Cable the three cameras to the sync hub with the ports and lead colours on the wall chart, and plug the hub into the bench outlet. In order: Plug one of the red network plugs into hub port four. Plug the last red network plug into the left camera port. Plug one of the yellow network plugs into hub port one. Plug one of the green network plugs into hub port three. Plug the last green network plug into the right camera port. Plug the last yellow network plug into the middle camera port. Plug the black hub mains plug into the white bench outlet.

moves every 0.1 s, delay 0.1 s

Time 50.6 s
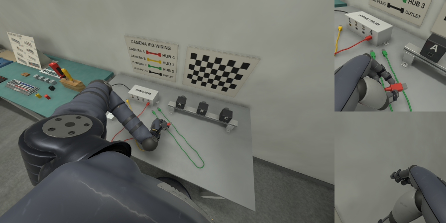C554 R629562277504545589591461516096t515488623i521606624m504606625r487607622l472604602e600609174 L497655339560569540556500417003t515466624i516441625m507455563r490457556l478458551e428585338 E534553

L515494514501482500500e533505507
L515493514501482500500t503484495e534503506
L515493514500482501500e534500505
L514493514500482501500e533497505
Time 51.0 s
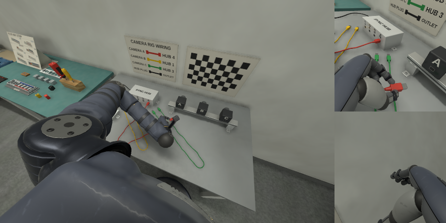C554 R629562277504545589591461516096t515488623i521606624m504606625r487607622l472604602e600609174 L503652345546569555576501435003t515466624i516441625m507455563r490457556l478458551e441587340 E534553

L514493514500482500500e532496504
L514494514500484500500e529495503
L514495514500486500500e527492503
L511498514500490501500e523490503
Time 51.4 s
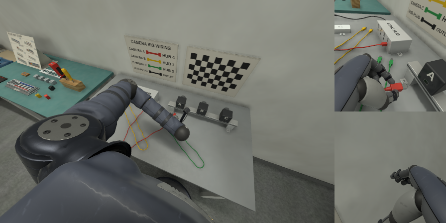C554 R629562277504545589591461516096t515488623i521606624m504606625r487607622l472604602e600609174 L508650352530570565590501457003t515466624i516441625m507455563r490457556l478458551e455586342 E534553

L509501516500495501500e517489503
L506502513500498500500e510490503
hold
hold
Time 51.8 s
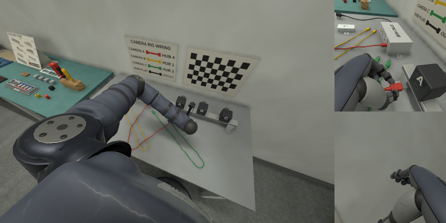C554 R629562277504545589591461516096t515488623i521606624m504606625r487607622l472604602e600609174 L512650358523570568594502466003t515466624i516441625m507455563r490457556l478458551e463581343 E534553

hold
hold
L503500502
L506500504500499499500e506495501
